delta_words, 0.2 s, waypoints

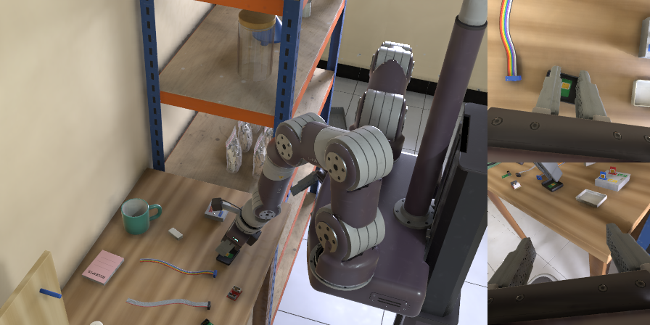R 206 1181 1223, -82 36 -43, -47 -1 88, 94. L -9 1200 1076, -42 89 18, 40 0 92, 23. Camera 2032, 2 65 76, 100 -3 0

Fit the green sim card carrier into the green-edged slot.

R right 0 tipaway 0 L down 6 near 1
